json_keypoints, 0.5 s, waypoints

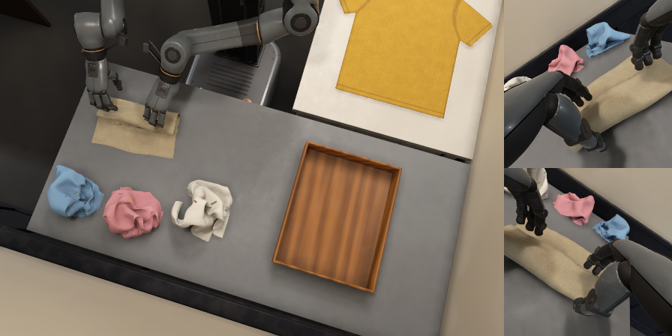R 472 -203 58, 9 17 -98, 99 7 10, 55, tips 16 15 124, 27 86 125, 6 86 125, -16 87 121. L 473 -61 60, 10 -17 -98, -99 6 -11, 67, tips 17 -3 126, 27 -87 125, 6 -87 125, -16 -87 121. Base. Camera 783 347 1165, -19 -6 -98, -30 95 0
{"right": {"points": [462.2, -224.0, 176.0, 435.3, -206.1, 54.5, 509.6, -200.7, 61.9], "thumb": [16.5, 14.9, 123.7], "index": [27.2, 86.3, 124.9], "middle": [5.6, 86.2, 124.6], "ring": [-16.1, 86.6, 121.4]}, "left": {"points": [461.4, -40.7, 177.3, 430.3, -58.8, 54.8, 516.5, -63.8, 64.5], "thumb": [16.8, -3.4, 125.6], "index": [27.2, -86.6, 124.9], "middle": [5.6, -87.0, 124.9], "ring": [-16.1, -86.5, 121.0]}, "base": [0.0, 0.0, 0.000]}

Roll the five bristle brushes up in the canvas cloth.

{"right": {"points": [501.3, -224.4, 174.8, 480.9, -205.8, 55.2, 532.7, -202.5, 58.2], "thumb": [16.5, 22.6, 123.9], "index": [25.1, 69.6, 125.0], "middle": [5.6, 70.0, 124.6], "ring": [-14.2, 70.0, 120.5]}, "left": {"points": [499.7, -39.2, 179.0, 477.0, -58.6, 58.8, 538.2, -61.1, 63.3], "thumb": [16.9, -17.3, 123.9], "index": [26.2, -72.5, 125.0], "middle": [5.6, -73.5, 125.0], "ring": [-15.5, -74.1, 120.9]}, "base": [0.2, 0.0, 0.000]}
